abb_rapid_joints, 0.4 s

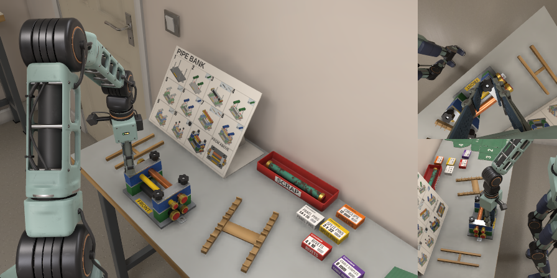R joints -43 33 -7 105 6 43 65, 413 296 123, -1 0 -100, 53 85 0, 29. Torso joints 425. Base. Camera -139 -493 974, 59 51 -63, 66 -75 0
MoveAbsJ [-43.0,32.6,-6.9,104.7,6.0,43.2,64.7], vmax, fine, tool0;
g_MoveTo 29.2;
Set_torso [425.4];
Set_base [0.0,0.0,0.0];

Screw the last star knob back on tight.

MoveAbsJ [-53.0,34.1,-19.8,104.4,16.2,44.8,110.0], vmax, fine, tool0;
g_MoveTo 20.8;
Set_base [0.0,0.2,0.0];
